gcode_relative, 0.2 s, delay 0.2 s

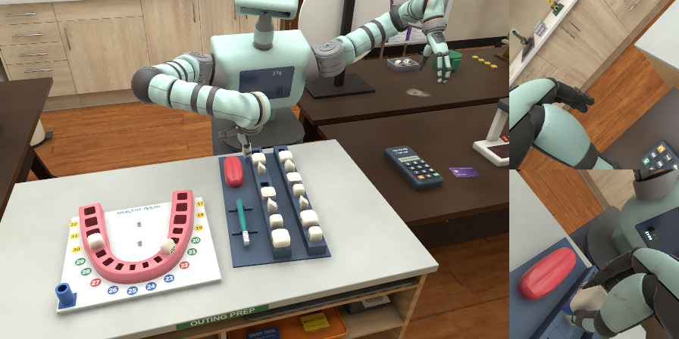R 460 -148 144, 0 13 -99, -100 3 0, 18, tips 13 24 104, 18 54 105, 3 54 105. L 417 415 293, 0 0 -100, -100 0 0, 81, tips 13 10 103, 18 -89 104, 3 -90 105. Base. Camera 1347 -363 733, -79 21 -58, 26 97 0

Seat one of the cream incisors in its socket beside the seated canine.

T1 G91 G1 X26.5 Y-29.8 Z0.6 A-0.1 B-0.2 C-16.7 S3.4
T2 G91 G1 X0.0 Y-0.4 Z0.1
